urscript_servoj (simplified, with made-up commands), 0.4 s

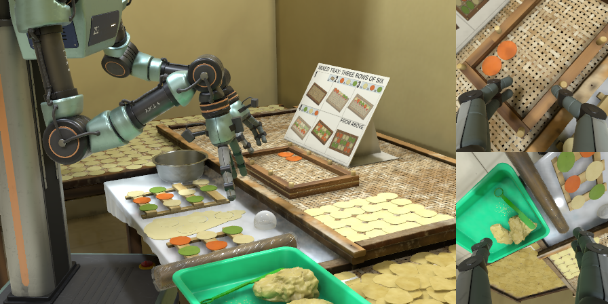R joints 3 6 117 7 -108 -87, 452 -259 229, 20 0 -98, 0 100 0, 126, tips 0 -75 146, 12 74 147, -12 74 147. L joints -17 40 101 40 -53 75, 446 408 128, 47 -7 -88, -35 -93 -11, 62, tips 0 40 146, 12 -39 147, -12 -39 147. Torso joints 497. Base. Camera 599 -1537 653, -12 96 -27, 99 11 -5
right: servoj([0.0460, 0.1097, 2.0421, 0.1152, -1.8803, -1.5193])
right: rq_move(0)
right: set_thumb([0.000, -0.075, 0.146])
right: set_index([0.012, 0.074, 0.147])
right: set_middle([-0.012, 0.074, 0.147])
left: servoj([-0.3036, 0.7064, 1.7703, 0.6898, -0.9212, 1.3086])
left: rq_move(129)
left: set_thumb([0.000, 0.040, 0.146])
left: set_index([0.012, -0.039, 0.147])
left: set_middle([-0.012, -0.039, 0.147])
set_torso([0.497])
set_base([0.000, 0.000, 0.0000])

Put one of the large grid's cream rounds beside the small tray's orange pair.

right: servoj([0.0468, 0.1087, 2.0409, 0.1136, -1.8802, -1.5200])
left: servoj([-0.6500, 0.9449, 1.9666, 0.7955, -0.7126, 1.2972])
left: set_index([0.012, -0.038, 0.147])
set_base([0.000, 0.000, 0.0001])
